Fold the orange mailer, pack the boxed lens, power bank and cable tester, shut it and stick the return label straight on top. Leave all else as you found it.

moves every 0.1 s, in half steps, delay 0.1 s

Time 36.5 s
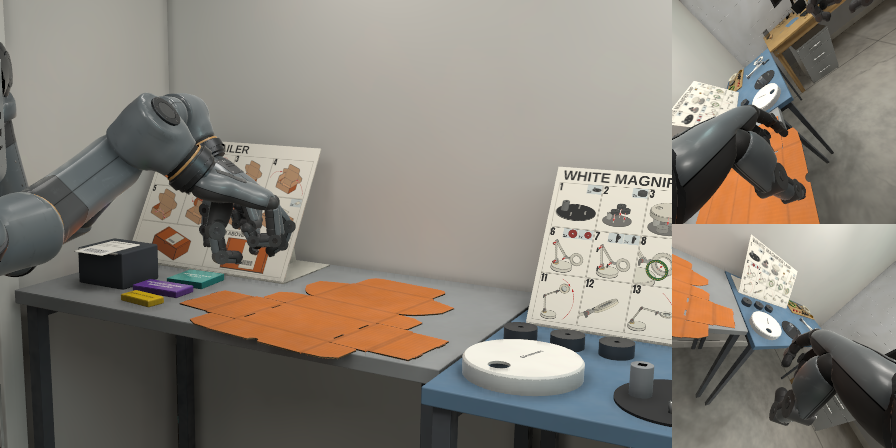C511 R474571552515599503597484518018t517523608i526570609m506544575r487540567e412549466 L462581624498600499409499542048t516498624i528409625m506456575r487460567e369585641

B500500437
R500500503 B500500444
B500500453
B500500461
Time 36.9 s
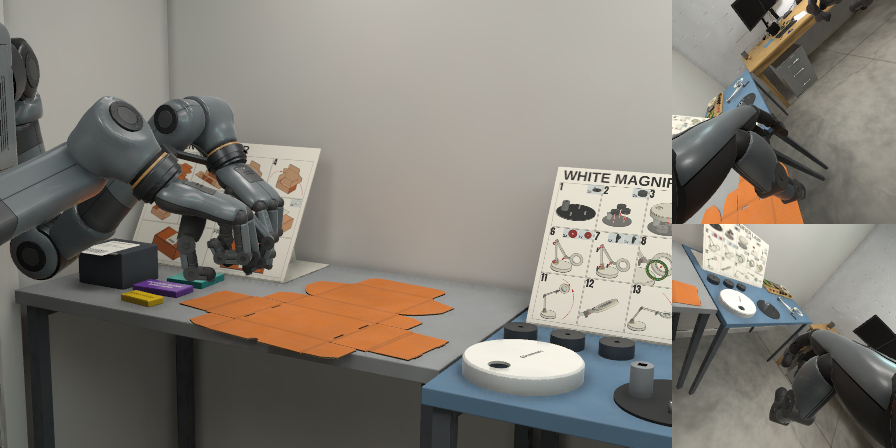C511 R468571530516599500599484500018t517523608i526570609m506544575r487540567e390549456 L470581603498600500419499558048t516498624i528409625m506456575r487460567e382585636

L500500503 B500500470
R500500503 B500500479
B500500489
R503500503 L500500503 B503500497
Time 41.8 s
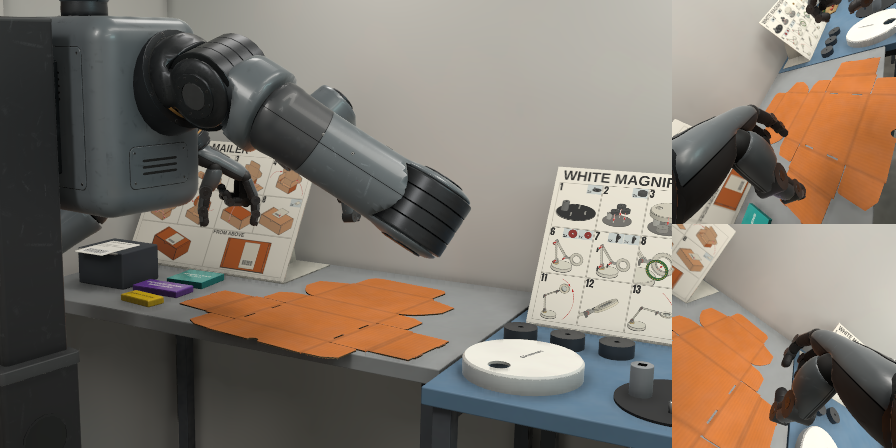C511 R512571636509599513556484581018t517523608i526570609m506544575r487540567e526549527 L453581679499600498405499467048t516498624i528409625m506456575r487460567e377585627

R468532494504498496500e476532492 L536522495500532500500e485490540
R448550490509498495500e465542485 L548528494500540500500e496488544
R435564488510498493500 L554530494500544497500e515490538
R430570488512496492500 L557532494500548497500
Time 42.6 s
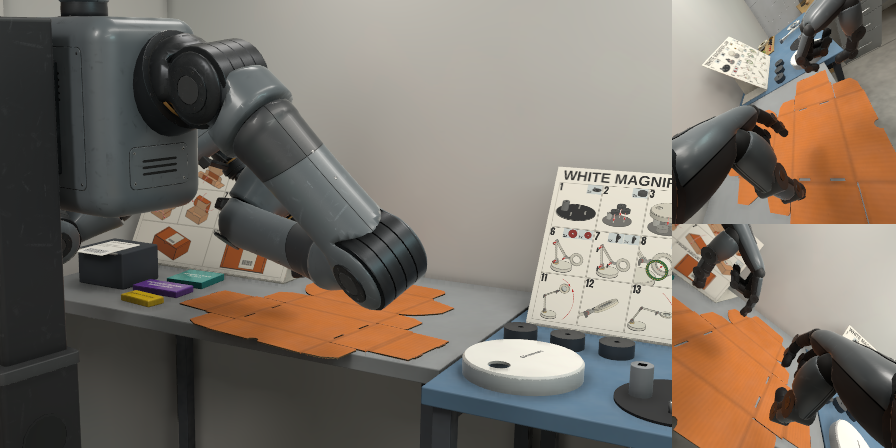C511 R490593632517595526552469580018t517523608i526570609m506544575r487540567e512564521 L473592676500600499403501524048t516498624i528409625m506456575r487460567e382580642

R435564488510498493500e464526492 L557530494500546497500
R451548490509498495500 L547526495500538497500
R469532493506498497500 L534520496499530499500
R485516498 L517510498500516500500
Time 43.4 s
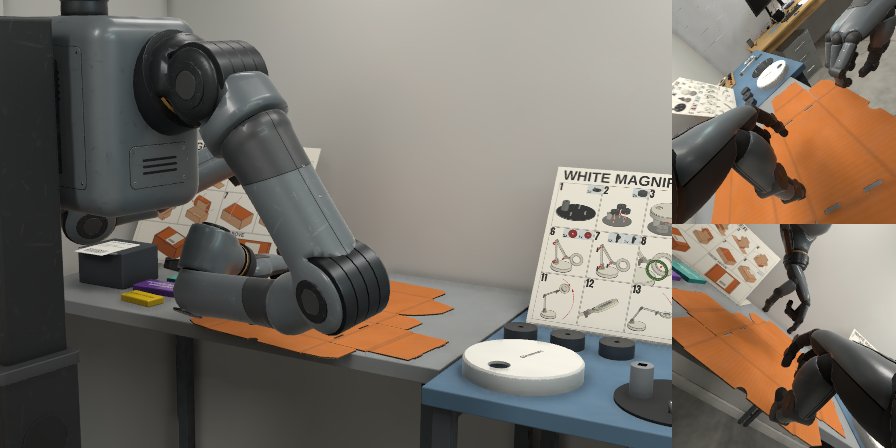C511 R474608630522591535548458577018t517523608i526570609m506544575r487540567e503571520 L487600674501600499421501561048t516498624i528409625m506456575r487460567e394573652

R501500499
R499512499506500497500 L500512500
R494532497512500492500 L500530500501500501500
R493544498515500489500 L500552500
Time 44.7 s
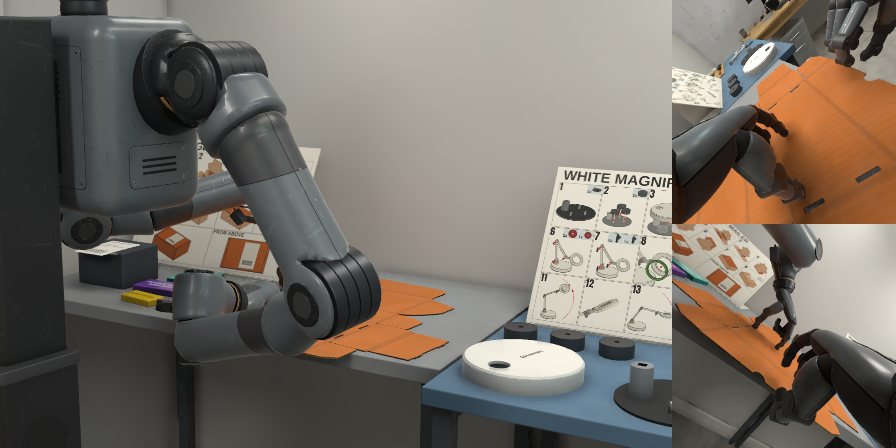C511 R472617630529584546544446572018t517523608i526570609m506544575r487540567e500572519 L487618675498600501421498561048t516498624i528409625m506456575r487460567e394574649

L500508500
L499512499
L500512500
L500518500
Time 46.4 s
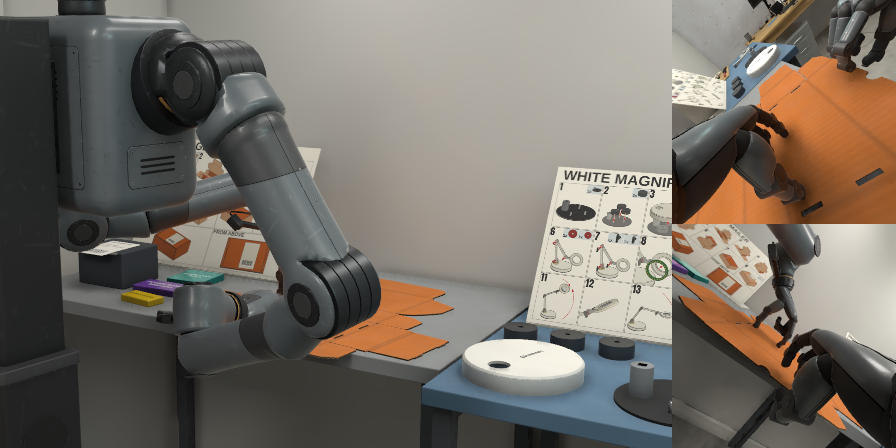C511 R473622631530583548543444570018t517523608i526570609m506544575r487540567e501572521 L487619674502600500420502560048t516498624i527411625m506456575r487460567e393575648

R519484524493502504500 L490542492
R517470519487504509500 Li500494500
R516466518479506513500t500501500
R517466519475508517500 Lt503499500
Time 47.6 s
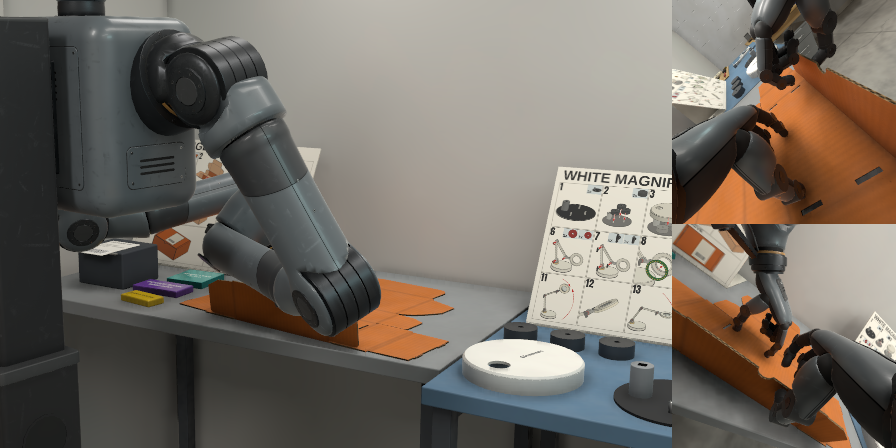C511 R486608646513598517560479577019t517521608i526570609m506544575r487540567e502576537 L487619674502600500420502560048t517498623i527410625m506456575r487460567e393575648

R554512518501500499500e523486501 Li500493500
R552520510497500503500e519488497 Lt502500501
R544524507494502505500e514490501
R531520504494502505500
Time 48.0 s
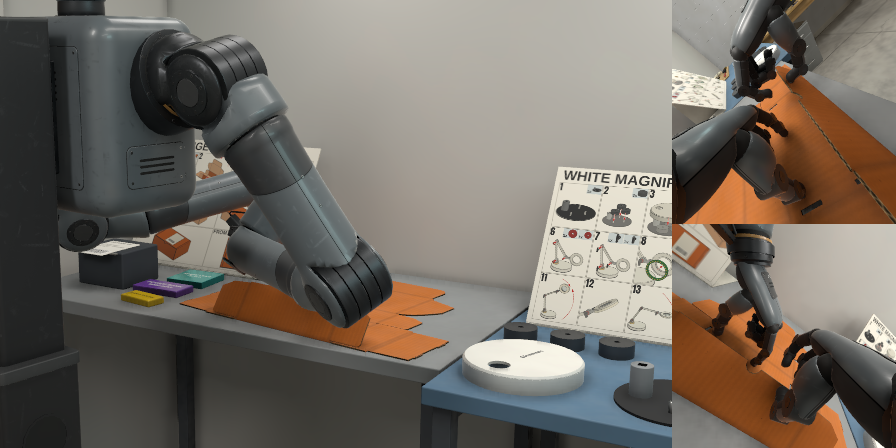C511 R495609651515597519559476577016t518524606i526570609m506544575r487540567e506574538 L487619674502600500420502560048t517498623i527410625m506456575r487460567e393575648

R515512505
Rt499501501
hold
Lt502501500i501493500
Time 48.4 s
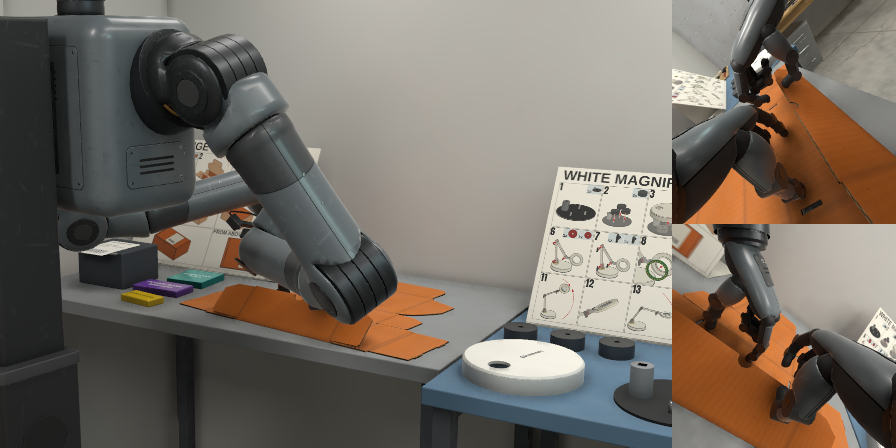C511 R498611651513598516560479577016t518524606i526570609m506544575r487540567e507573539 L487619674502600500420501560047t517497624i527410625m506456575r487460567e393575649

R502494496499490501500t499500502
R492472485497472503500 L495542494i501492500
R486452470499458501500 L496542496t501501500i500495500
R481436452501450499500 L497542497504502510500t500496500i500503500m500500499r500500499
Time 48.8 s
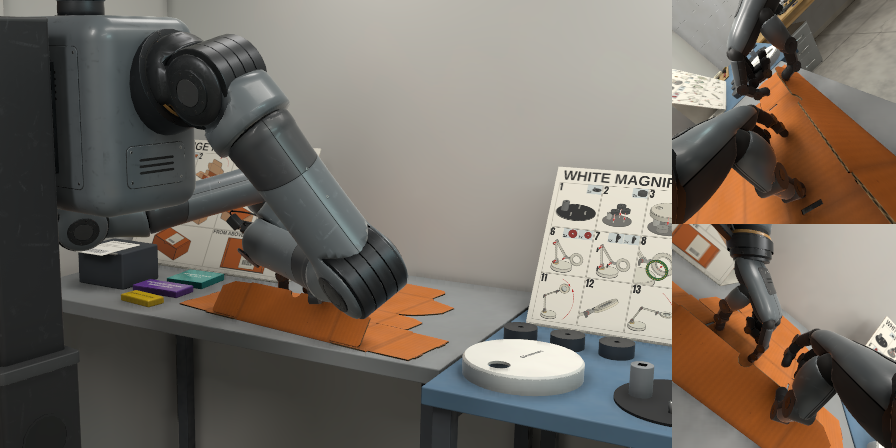C511 R496606649510598517549481585017t517523608i526570609m506544575r487540567e510570536 L487619674502600500421502561047t517497624i527410626m506456575r487460567e393575649

R498442456501446499500t499500500 L499542499t500490501i500510500m500500497r500500497
R531460480499444501500t500499500 L499542501t500483500i499516499
R561480507497446503500t501499499 L502542509t500485500i499513500m500500497r500500497
R582494528497446503500 L509542522t500489500i499509500m500500497r500500497
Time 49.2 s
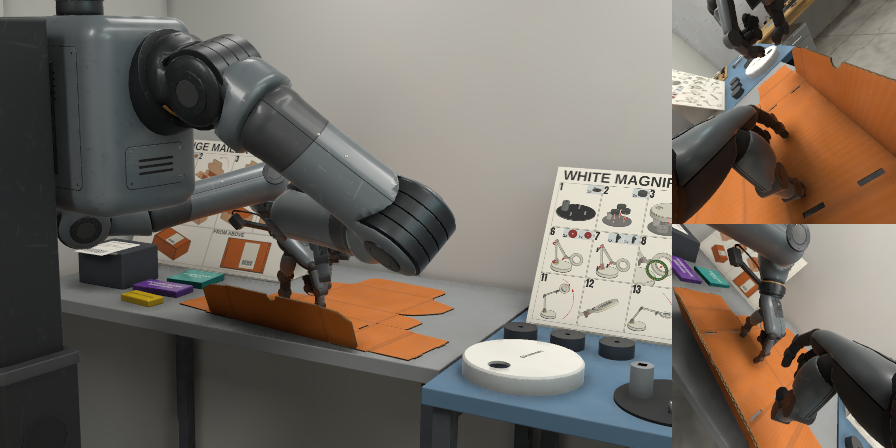C511 R498595641504598520511480597017t516524608i526570609m506544575r487540567e522554524 L488619674501600499421501562044t517495624i527413625m506456572r487460564e394574649

R584500537497452503500 L511542533t500494500i500505501m500500497
R574502538499462501500 L512542537t499499500i500501501m500500497r500500497e512486516
R566506535499466501500 L511542536t497502500i500499501m500500497r500500497e507484520
R563510532499470501500 L511542536t497504500i500498501r500499498e508486517
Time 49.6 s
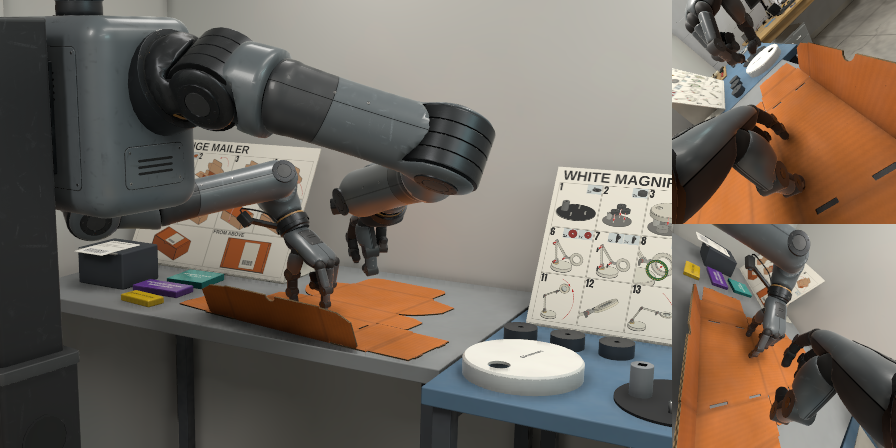C511 R513596647497598518477481596017t517523607i526570609m506544575r487540567e535532529 L491619677500600499422501563038t520490624i527415625m506456569r487460560e398571652

R566514535497472500500e516466550 L511542536t497505500i500498500m500500499r500499501e514488512
R563522534497472500500e504504550 L511542533i500498500m500500502r500500502e515488508
R562536541497474500500 L510542529t497505499m500500503r500500503
R568558552499482501500 Lm500500504r500501503
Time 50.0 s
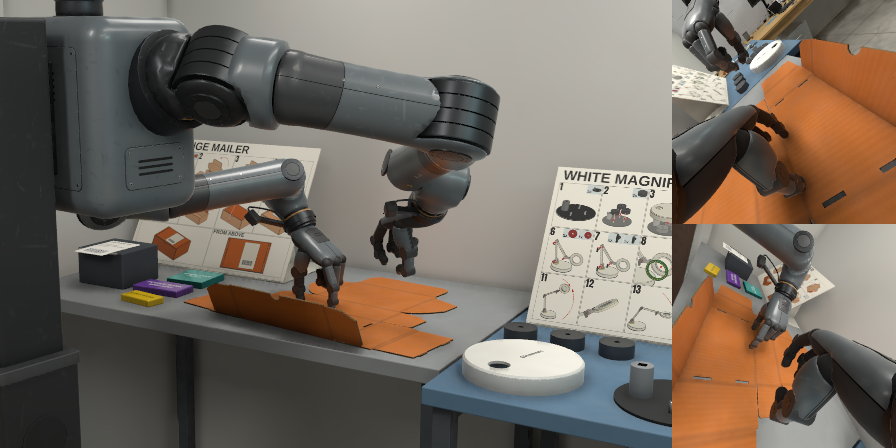C511 R525598653493598516456482588017t517523607i526570609m506544575r487540567e538524541 L494619681500600499422500562040t520491624i527413625m506456568r487459561e401568656

R568572555499488501500 L495540510t497505500
R563574549497492500500 L486540496t498504500i500499501m500500502r500500502
R545566535499494499500 L483540493r500500502
R520556519 L483540493m500500501
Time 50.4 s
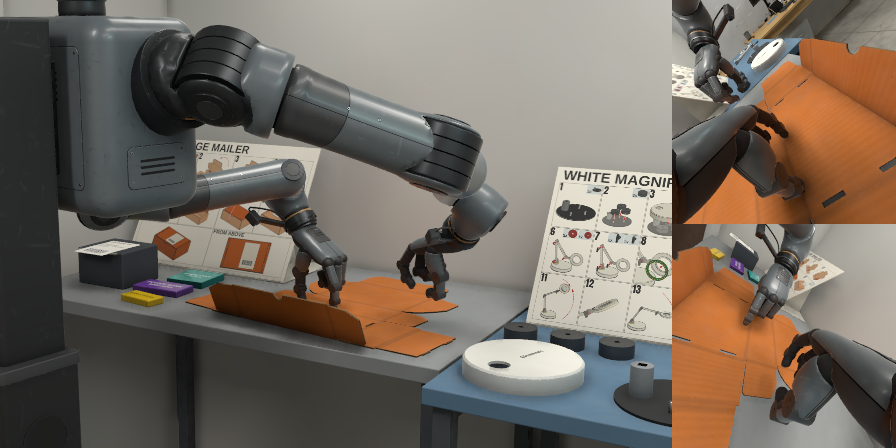C511 R538612663490598515448482584017t517523607i526570609m506544575r487540567e535537556 L494619682501600500421501562043t518494624i527412625m506456572r487459564e401568656

R505540506 Lm500500501
Li500498500
Lm500500501
hold
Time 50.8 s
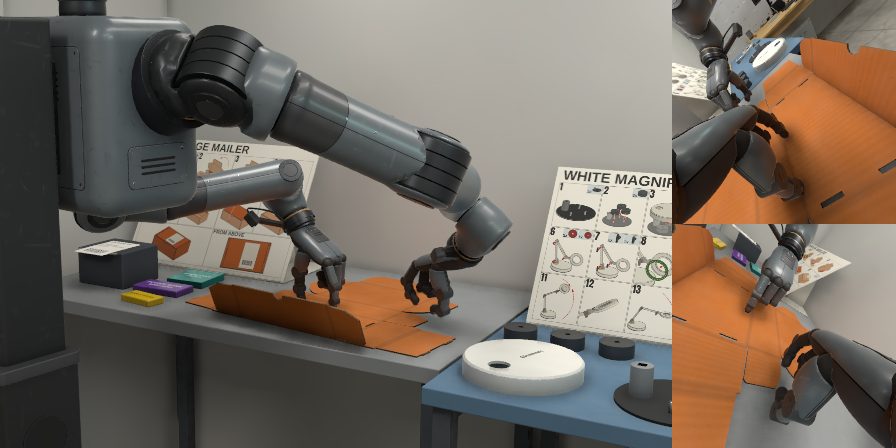C511 R539619664491598515447482583017t517523607i526570609m506544575r487540567e532542562 L494619682501600500420501561043t516494624i527412625m506456573r487460565e399569656

hold
Lr500500501
R503504503
R503506506
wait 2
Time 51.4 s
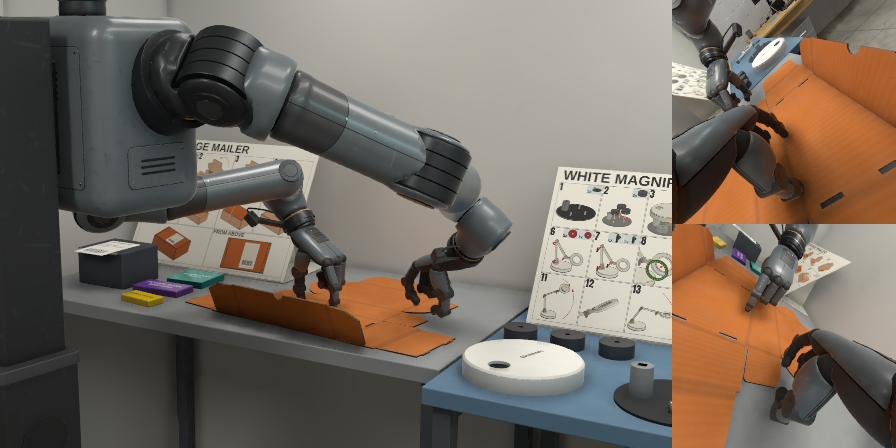C511 R539619664491598515448483583017t517523607i526570609m506544575r487540567e532542562 L494619681501600500420501561043t516494624i527412624m506456573r487460566e399569656

hold
R499500499
R492498494500498500500e508490490
R489504491
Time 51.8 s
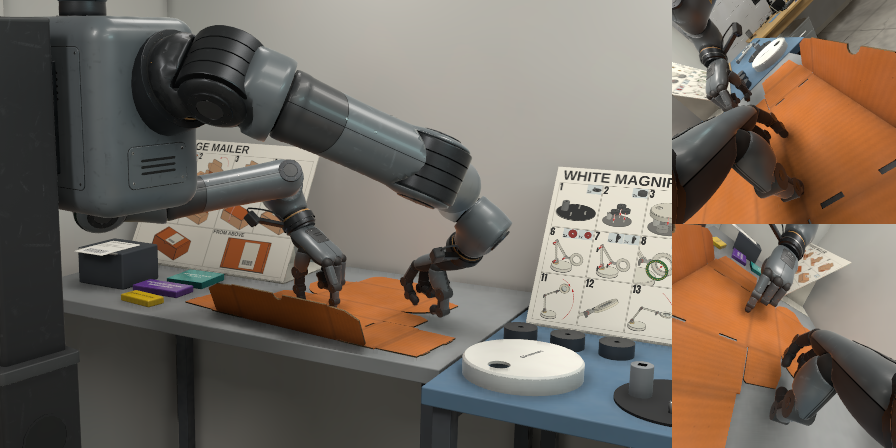C511 R538619664491598515447483583017t517523607i526570609m506544575r487540567e532542562 L494619681501600500420501561043t516494624i527412624m506456573r487460566e399569656

R490510492500498500500
R495512494
hold
hold
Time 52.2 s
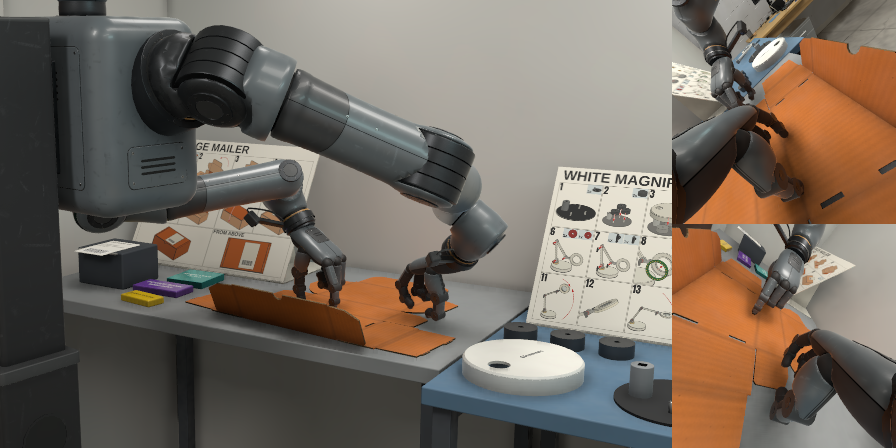C511 R536620662491598515446483583017t517523607i526570609m506544575r487540567e532541559 L494619681501600500420501561043t516494624i527412624m506456573r487460566e399569656

hold
R501504504
R501508504
R503510503
R501512501
R501510501
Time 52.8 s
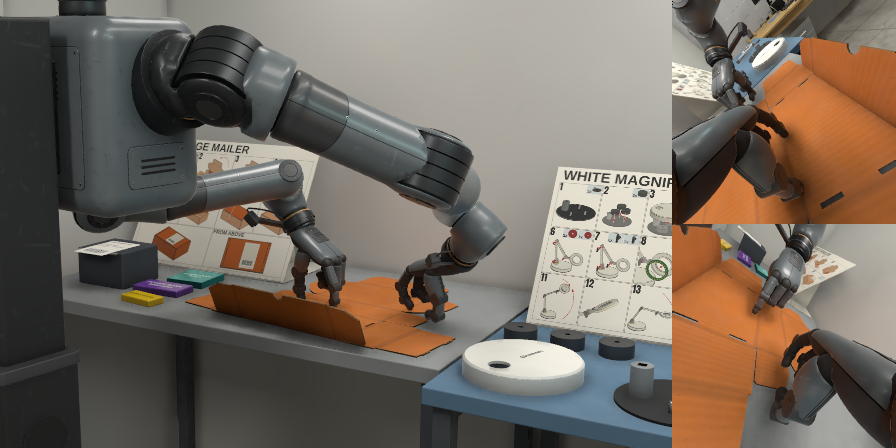C511 R536621662491598515446482582017t517523607i526570609m506544575r487540567e532541560 L494619681501600500420501561043t516494624i527412624m506456573r487460566e399569656

R501510501
R503512503
R503512503
R501510501
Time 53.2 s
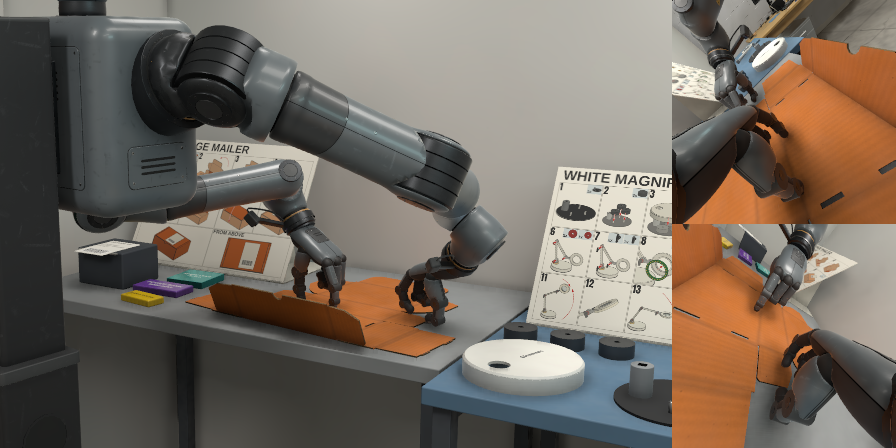C511 R536622662491598515446482583017t517523607i526570609m506544575r487540567e531543560 L494619681501600500420501561043t516494624i527412624m506456573r487460566e399569656

R501510501
R503510503
R501502501 L503502503500500500500
R500502503
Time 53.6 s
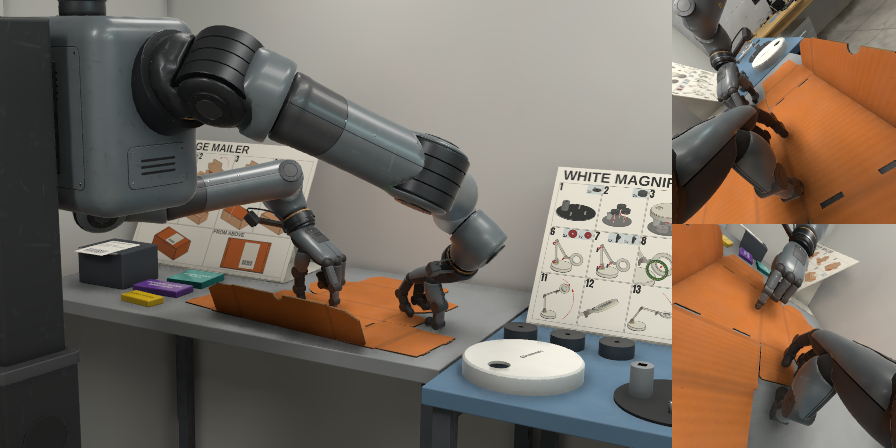C511 R537624662491598515446482583017t518524607i526570609m506544575r487540567e531543561 L494619681501600500420501560043t516494624i527412624m506456573r487460566e399569656

Rt499499501
hold
hold
hold
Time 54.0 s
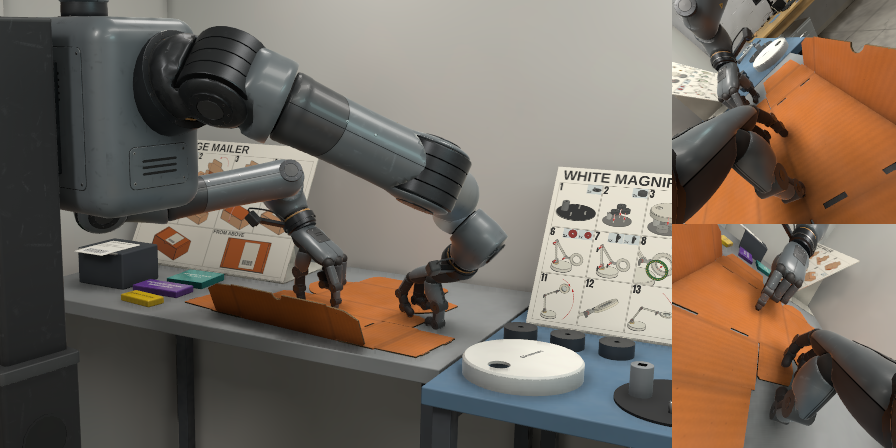C511 R536624662491598515446483583017t517523607i526570609m506544575r487540567e531543561 L494619682502600500420501560047t517497624i527410625m506456573r487460566e399569656

R494504505 Lt500501500i500499500m500500502r500500501
R488504511t500499501
R484504512
R484506512
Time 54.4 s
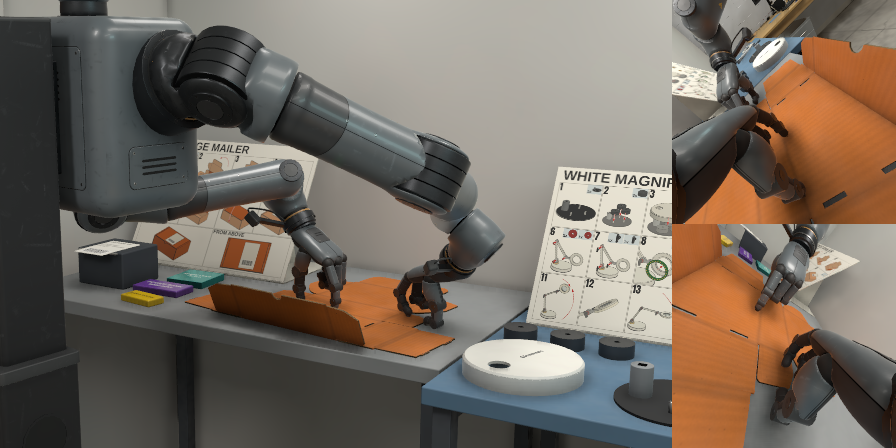C511 R535624663491598515446483583017t517523608i526570609m506544575r487540567e531543561 L494619682501600500420501561047t517497624i528410625m506456575r487460566e399569656

hold
R493506504
hold
Rt501500500
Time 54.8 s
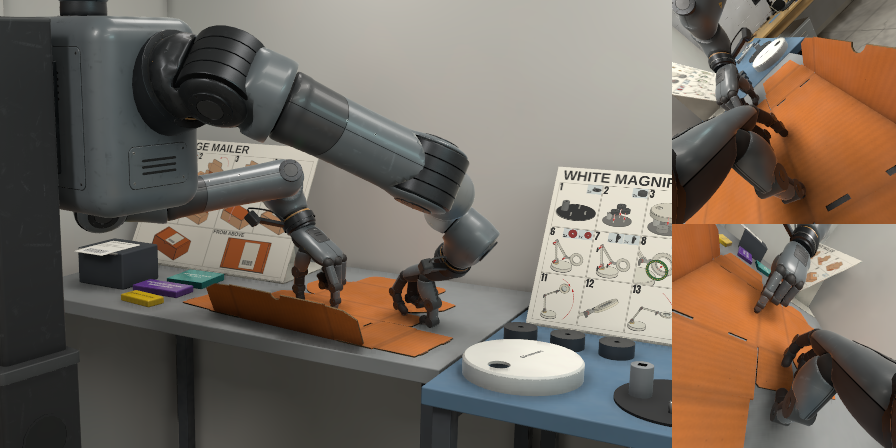C511 R534624665491599515446483583018t516522608i526570609m506544575r487540567e531543562 L494619682501600500420501561048t517497624i528410625m506456575r487460567e399569656

hold
R491506505
R488506508
Li500499501
Rt502500501
hold
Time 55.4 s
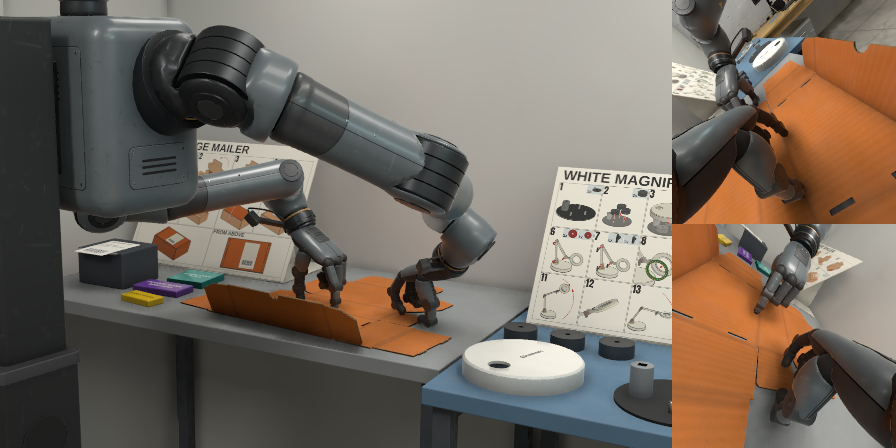C511 R533624665492599515446483583018t517522607i526570609m506544575r487540567e531543563 L494619682501600500420501561048t517497624i528410625m506456575r487460567e399569656

Rt502501501 Li500499500
R494506503t502501500 L500504500
R491506505
R487506506t502502500 Li500498499
R487506506
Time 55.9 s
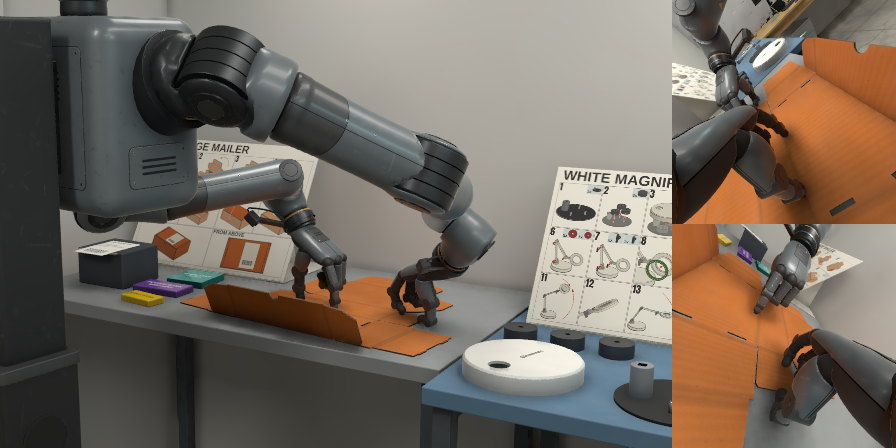C511 R533624666492599515446483583018t517522608i526570609m506544575r487540567e531543563 L494619682502600500420501561047t517497624i527410626m506456575r487460567e399569656

hold
hold
hold
R506498495
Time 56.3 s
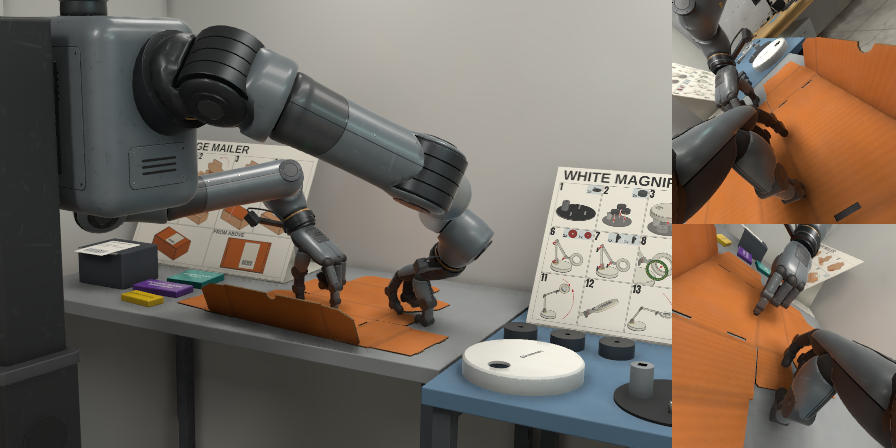C511 R532624666492599515446483583018t517522607i526570609m506544575r487540567e530543563 L494619682502600500420501561048t517497624i528410625m506456575r487460567e399569656

R516492485
R528490480t500501500
R529496479t499500500
R519500485t499499500
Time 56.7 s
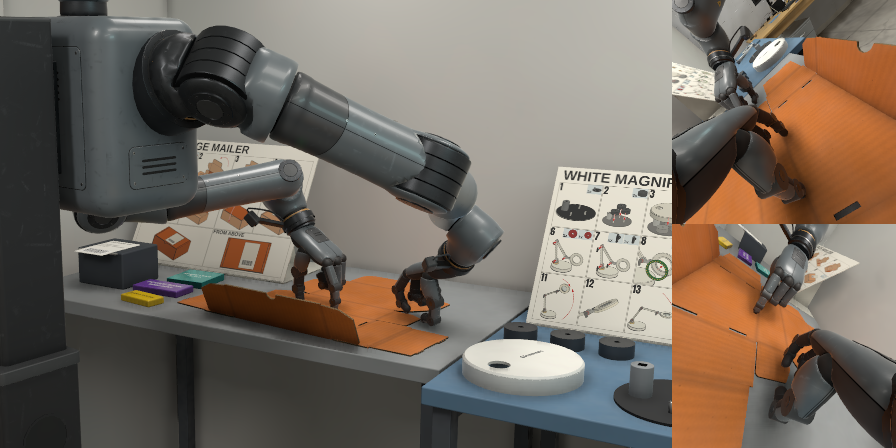C511 R536622663491598515446483583017t519524608i526570609m506544575r487540567e531543561 L494619682502600500420501561048t517497624i528409625m506456575r487460567e399569656

Rt499499500
hold
hold
hold
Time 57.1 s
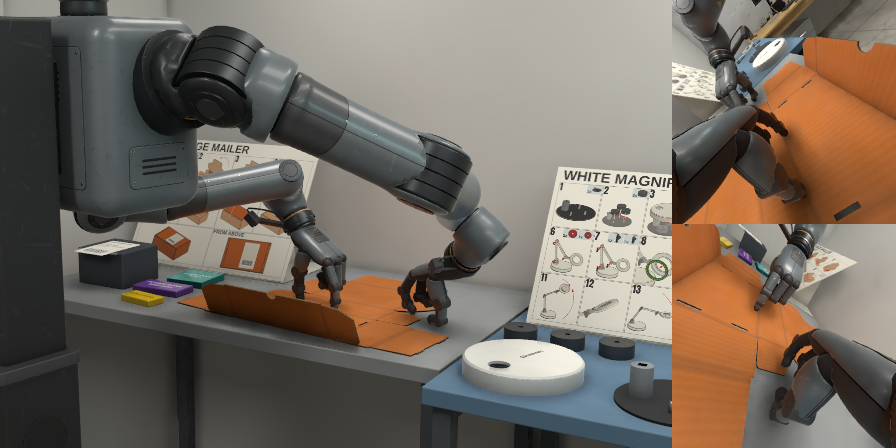C511 R537622662491598515446483583017t517523608i526570609m506544575r487540567e531543560 L494619682502600500420501561048t517497624i528409625m506456575r487460567e399569656

Li500501500
R500498497
hold
hold
hold
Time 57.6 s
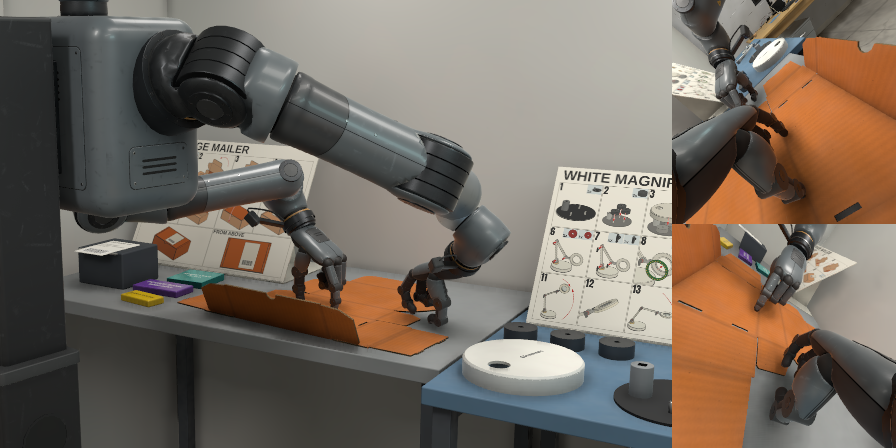C511 R538622661491598515446482583017t517523608i526570609m506544575r487540567e532543559 L494619682502600500420501561048t517497624i528410625m506456575r487460567e399569656

R500502500
R500504500
R500508500
R500508500
R500508500
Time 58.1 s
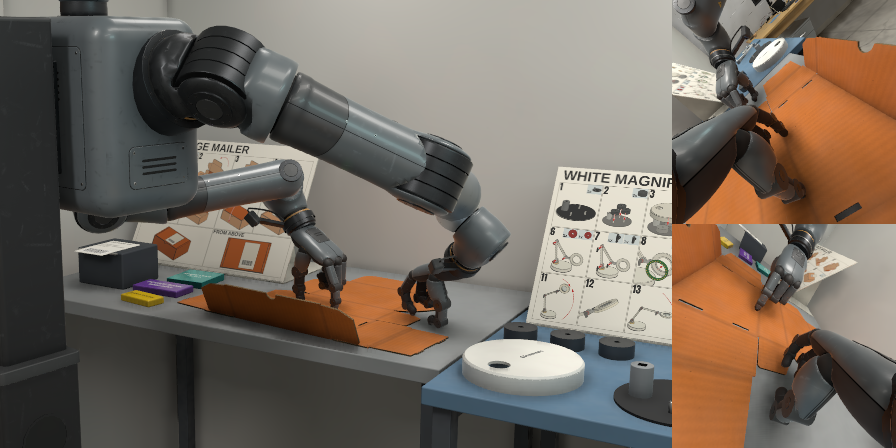C511 R537623661491598515446482583017t517523608i526570609m506544575r487540567e531543559 L494619682502600500420501561048t517497624i528410625m506456575r487460567e399569656

R500508500
R500510500
R500500500 L500500500500500500500
hold
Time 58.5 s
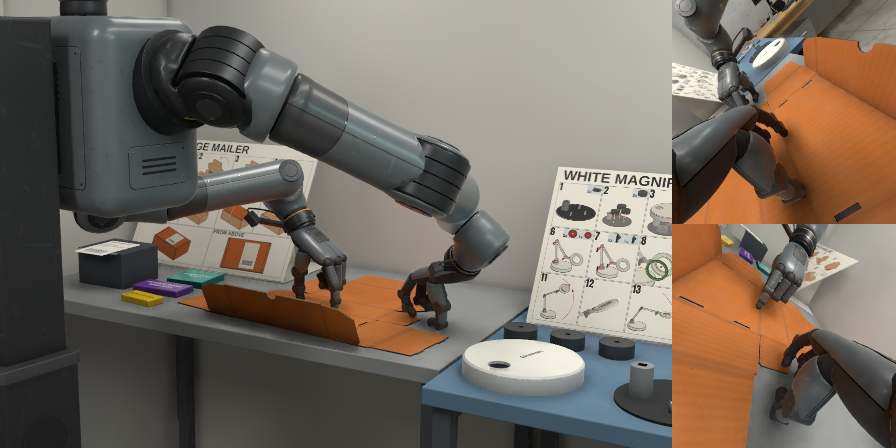C511 R538624661491598515446482583017t518523607i526570609m506544575r487540567e531544560 L494619682502600500420501561048t517497624i528410625m506456575r487460567e399569656

Li500500501
hold
hold
hold
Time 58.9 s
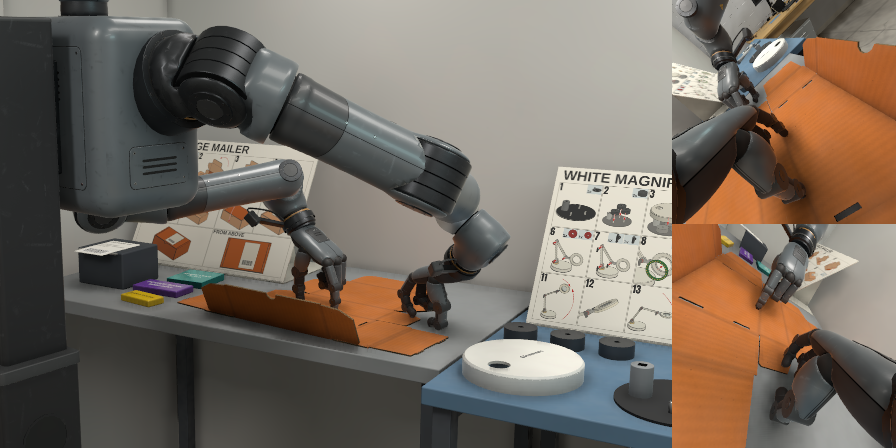C511 R537624661491598515446483583017t517523608i526570609m506544575r487540567e531544560 L494619682502600500420501561048t517497624i528410626m506456575r487460567e399569656

R493502507
R482502513 Li500500499
R479504516
R482504513
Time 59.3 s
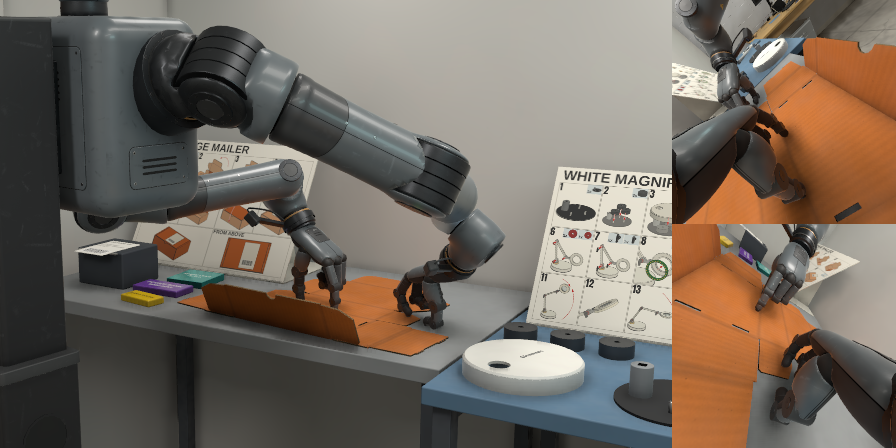C511 R535624663491598515446483583017t517523607i526570609m506544575r487540567e531544560 L494619682502600500420501561048t517497624i528410625m506456575r487460567e399569656

R488504508
hold
Rt500499501
hold
R497504503
R493504504
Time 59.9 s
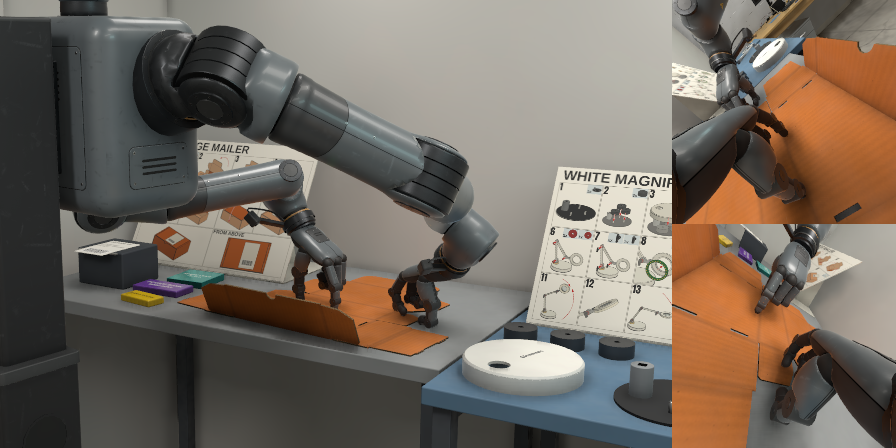C511 R533624664491599515446483583017t517523607i526570609m506544575r487540567e530544561 L494619682502600500420501561048t517497624i528410625m506456575r487460567e399569656

R491504505
hold
R497504503
hold
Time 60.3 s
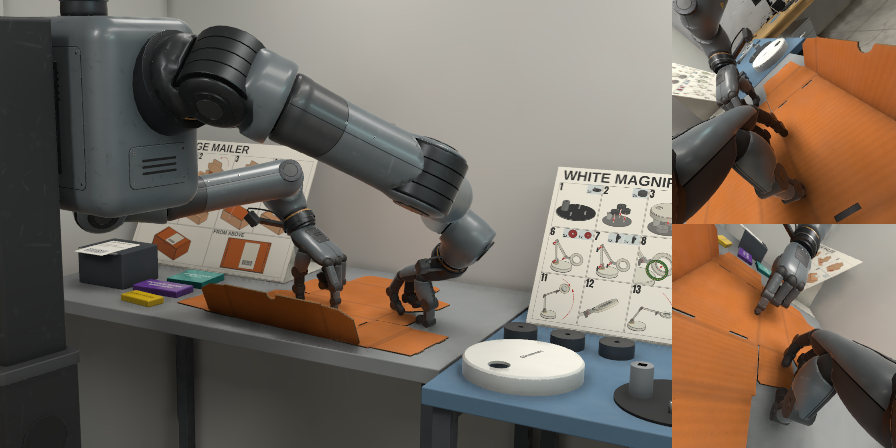C511 R532624665491599515446483583018t517523607i526570609m506544575r487540567e530544562 L494619682502600500420501561048t517497624i528410625m506456575r487460567e399569656

hold
R494504503
R491504505
hold
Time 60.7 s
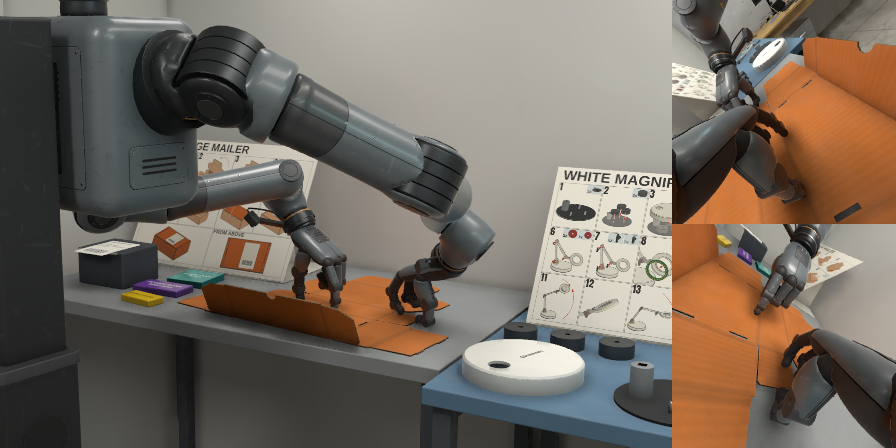C511 R532624665491599515446483583018t517523607i526570609m506544575r487540567e530544562 L494619682502600500420501561048t517497624i528410625m506456575r487460567e399569656

hold
hold
R510498491
R525492480t501500501
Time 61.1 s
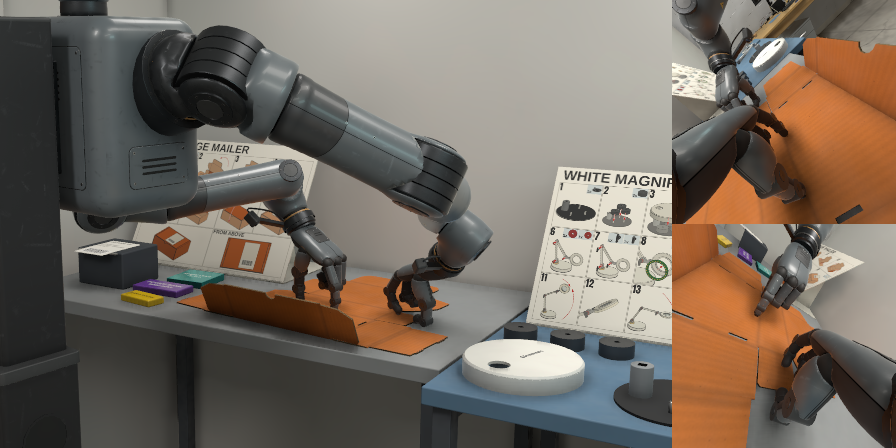C511 R531624666491599515446483583018t517523608i526570609m506544575r487540567e530544562 L494619682502600500420501561048t517497624i528410625m506456575r487460567e399569656

R534490475
R532494476
R521498484t500500499
hold
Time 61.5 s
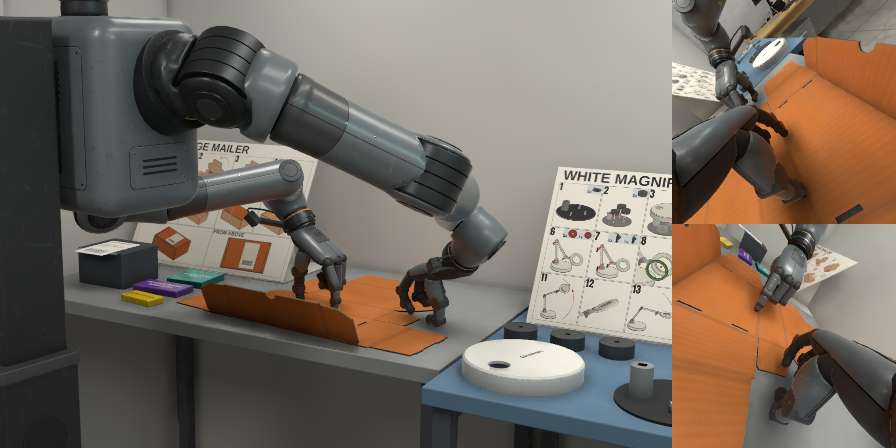C511 R538622661491598515446483583018t518523608i526570609m506544575r487540567e531544559 L494619682502600500420501561048t517497624i528410625m506456575r487460567e399569656

hold
hold
R500500500
hold
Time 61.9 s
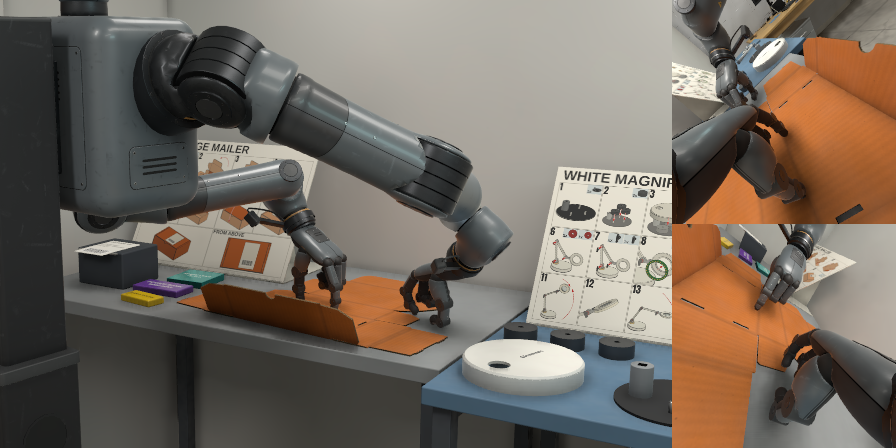C511 R538622661491598515446483583018t518523607i526570609m506544575r487540567e531544558 L494619682502600500420501561048t517497624i528410625m506456575r487460567e399569656

R500504500
R500506500
R500508500
R500508500
R499508499
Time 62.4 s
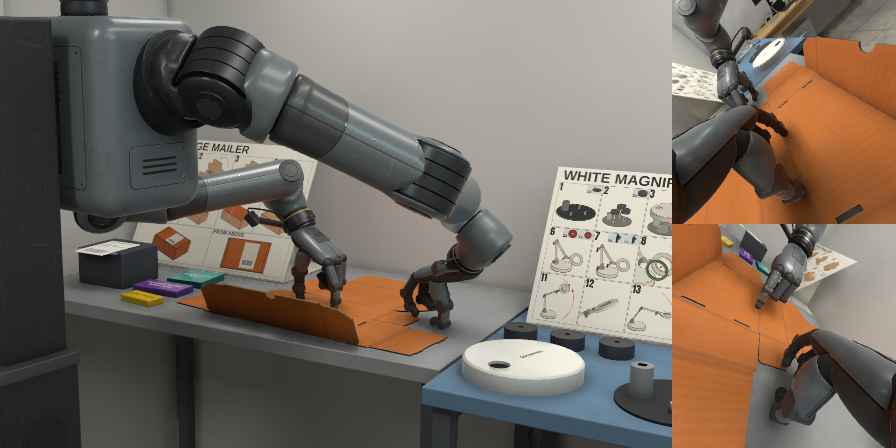C511 R539623661491598515446482583018t518523607i526570609m506544575r487540567e531544559 L494619682502600500420501561048t517497624i528410625m506456575r487460567e399569656

R500500500
Rt499500501
R500500500
hold
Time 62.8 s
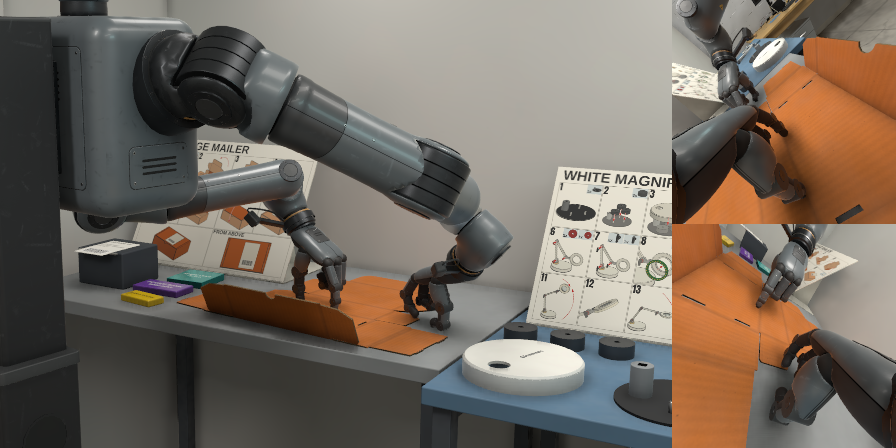C511 R539624661491598515446483583018t518523607i526570609m506544575r487540567e531545559 L494619682502600500420501561048t517497624i528410625m506456575r487460567e399569656

hold
hold
R494500505
R485502511
R482502513
